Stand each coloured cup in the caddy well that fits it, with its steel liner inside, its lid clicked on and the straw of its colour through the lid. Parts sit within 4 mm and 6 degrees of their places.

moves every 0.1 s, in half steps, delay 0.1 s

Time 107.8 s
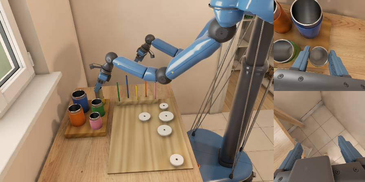C533 R487675623455587518546506588094e585648585 L424669518449586499498500600049e527634491

L500544500
L500542500
L502536500
L502528500
L502520500500500502515
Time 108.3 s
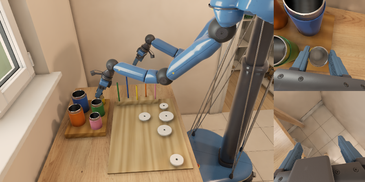C533 R487675623455587518546506588094e585648585 L424679518449586499498500600049e528635491

L502510500
L500506500
hold
hold
hold
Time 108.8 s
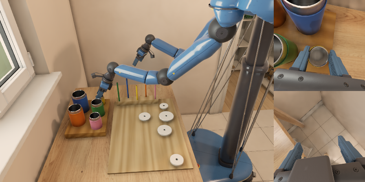C533 R487675623454587518546506588094e585648585 L424682518448585499498500600049e529635491

hold
hold
hold
hold
L502480500
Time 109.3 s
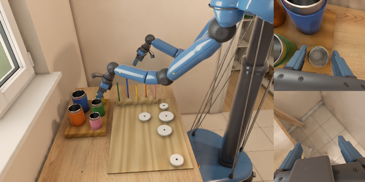C533 R487675623455587518546506588094e585648585 L424682518448586499498500600064e529635491

L502458500
L509442492
L521436482500498498500
L547452461500494498500
L572472442500492498506
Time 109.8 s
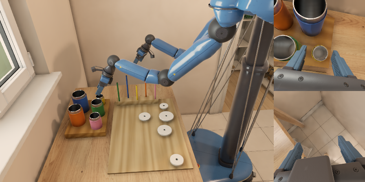C533 R487675623455587518546506588094e585648585 L429668514449586498496500600064e532638489

L588496437
L595512443500496498500
L602522456501498496500
L604524468499502496500
L608526478499506496500
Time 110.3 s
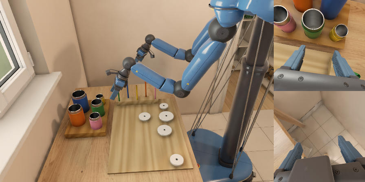C533 R487675623455587518546506588094e585648585 L456671501450587497494500600070e555652480

L611526483499508496500
L610526487499508496500
L610528489500508498500
L610530489500510498500
L609530494499512496500
